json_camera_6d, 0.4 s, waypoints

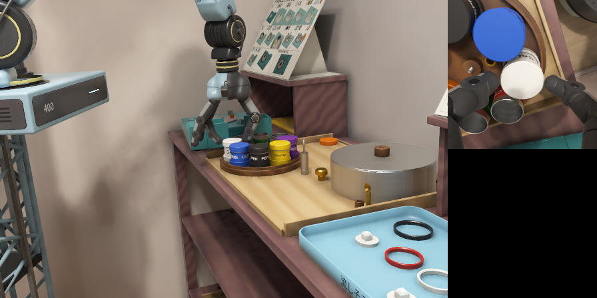R 22 -34 1324, 7 96 26, -98 2 17, 53, tips 0 -40 175, 30 96 175, 0 37 177, -30 96 175. Camera 402, -7 -96 -26
{"arm": {"position": [0.022, -0.034, 1.324], "rotation": [-0.162, 0.265, -0.950, -0.984, 0.022, 0.174], "gripper": 0.053, "thumb": [0.000, -0.040, 0.175], "index": [0.030, 0.096, 0.175], "middle": [0.000, 0.037, 0.177], "ring": [-0.030, 0.096, 0.175]}}

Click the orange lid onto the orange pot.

{"arm": {"position": [0.068, -0.075, 1.338], "rotation": [-0.148, 0.282, -0.948, -0.987, 0.025, 0.162], "gripper": 0.055, "thumb": [0.000, -0.040, 0.175], "index": [0.030, 0.116, 0.163], "middle": [0.000, 0.039, 0.178], "ring": [-0.030, 0.116, 0.164]}}
